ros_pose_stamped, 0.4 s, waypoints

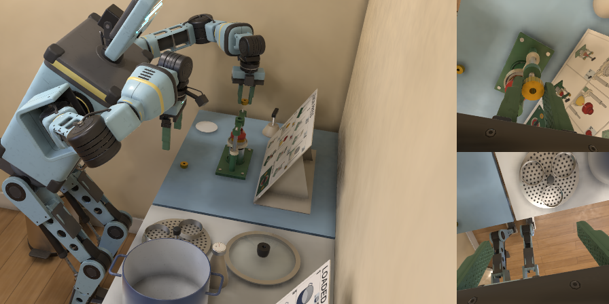R 385 -226 329, 0 0 -100, 0 -100 0, 110. L 525 264 228, -1 -1 -100, 97 26 -1, 27. Base. Camera 713 -1543 1132, -11 84 -53, 98 18 9
right_pose: {position: {x: 0.3851, y: -0.2261, z: 0.3288}, orientation: {x: -1.000, y: 0.000, z: 0.000, w: 0.000}}
right_gripper: {position: 0.1100}
left_pose: {position: {x: 0.5253, y: 0.2639, z: 0.2281}, orientation: {x: -0.608, y: -0.794, z: 0.005, w: 0.002}}
left_gripper: {position: 0.0267}
base: {forward: 0.0000, left: 0.0000, turn_left: 0.000}

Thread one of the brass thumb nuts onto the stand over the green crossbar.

right_pose: {position: {x: 0.3853, y: -0.2261, z: 0.3286}, orientation: {x: -1.000, y: 0.000, z: 0.000, w: 0.000}}
left_pose: {position: {x: 0.5239, y: 0.2627, z: 0.2070}, orientation: {x: -0.608, y: -0.794, z: 0.005, w: 0.002}}
left_gripper: {position: 0.0209}
base: {forward: 0.0000, left: -0.0003, turn_left: 0.000}
